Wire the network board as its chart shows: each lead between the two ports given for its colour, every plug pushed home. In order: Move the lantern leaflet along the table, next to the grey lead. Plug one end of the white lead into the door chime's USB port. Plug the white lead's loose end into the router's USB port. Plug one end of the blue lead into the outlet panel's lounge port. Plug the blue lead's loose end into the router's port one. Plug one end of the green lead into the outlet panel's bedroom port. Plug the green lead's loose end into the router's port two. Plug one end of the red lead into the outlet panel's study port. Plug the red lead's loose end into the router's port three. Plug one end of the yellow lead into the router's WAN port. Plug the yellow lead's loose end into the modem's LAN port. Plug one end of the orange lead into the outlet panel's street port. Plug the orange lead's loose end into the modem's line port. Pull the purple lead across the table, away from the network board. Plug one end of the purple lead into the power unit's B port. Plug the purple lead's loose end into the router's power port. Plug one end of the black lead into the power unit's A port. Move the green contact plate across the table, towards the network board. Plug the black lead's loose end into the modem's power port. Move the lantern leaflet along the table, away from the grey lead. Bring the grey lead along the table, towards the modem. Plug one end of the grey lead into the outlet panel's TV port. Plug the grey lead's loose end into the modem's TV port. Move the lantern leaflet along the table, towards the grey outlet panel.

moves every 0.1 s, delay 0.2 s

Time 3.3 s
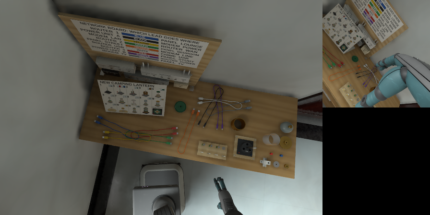C578 R558697207500600500497500600081t513490603i518589604m503590605e522707145

hold
hold
B502503498
B506510494
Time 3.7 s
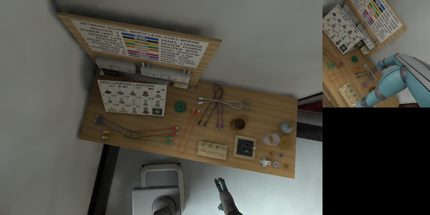C578 R558696207500600500497500600081t513490603i518589604m503590605e521704143

B513521488
B521533481
R497499503 B527543475
B532551470
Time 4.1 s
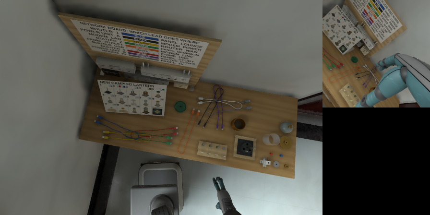C578 R555696208500600500499500600081t513490603i518589604m503590605e518704145

B536556467
B538558466
B537557466
B535554468
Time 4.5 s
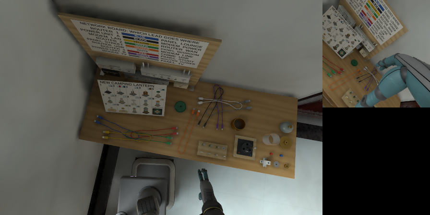C578 R539695217500600500507500600081t513490603i518589604m503590605e498704157

B531549471
B526541476
B519531482
B512520489
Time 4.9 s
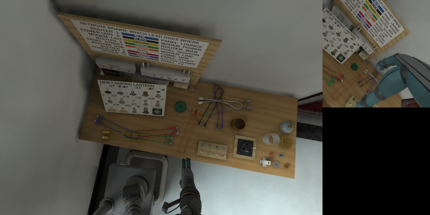C578 R523695228500600500516500599081t513490603i518589604m503590605e478704171

hold
hold
hold
hold
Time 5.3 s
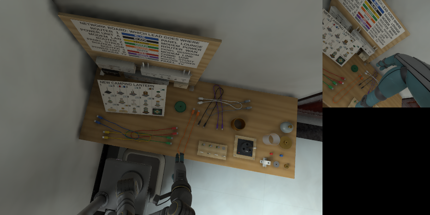C578 R518695231500600500518500598081t513490603i518589604m503590605e469704177

hold
B500502500
B500512500
B500525500
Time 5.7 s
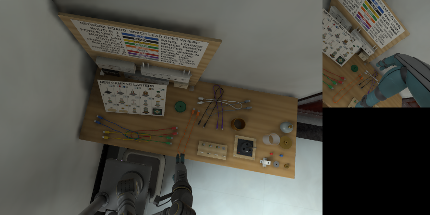C578 R519695231500600500518500598081t513490603i518589604m503590605e469704177

B500534500
B500529500
B500516500
hold
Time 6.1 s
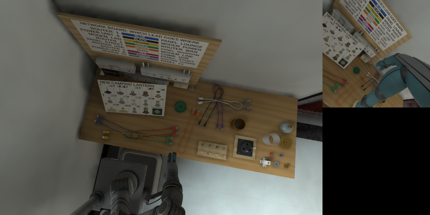C578 R509695233500600500518500598081t513490603i518589604m503590605e462704179

hold
hold
hold
hold
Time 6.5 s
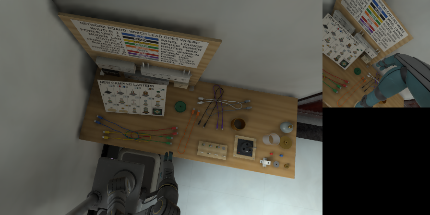C578 R507695233500600500518500598081t513490603i518589604m503590605e458704179

hold
R501500502
R498499510499500499500
R492499529499501497500
R484500557497501494500
